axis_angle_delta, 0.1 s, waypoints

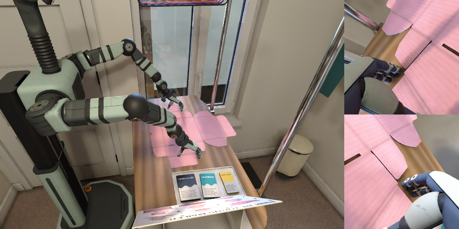R 601 -151 876, -10 0 -100, 99 -1 -10, 81, tips 12 -11 103, 18 89 104, 3 93 104, -11 90 102. L 611 247 876, -9 -1 -100, -100 1 9, 81, tips 13 11 103, 18 -89 104, 3 -92 104, -11 -90 102. Base. Camera 370 -813 1661, 17 78 -60, 98 -20 1

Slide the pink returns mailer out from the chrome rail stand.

right position: -1.3 0.1 -0.2; rotation: 0.27 0.81 0.52 0.9; thumb: 0.0 0.0 0.0; index: 0.0 0.0 0.0; middle: 0.1 -0.3 0.1; ring: 0.0 0.0 0.0
left position: -1.3 -0.4 -0.2; rotation: -0.06 0.77 0.63 0.6; thumb: 0.0 0.0 0.0; middle: 0.1 0.3 0.0
base: 0.0 0.0 0.0
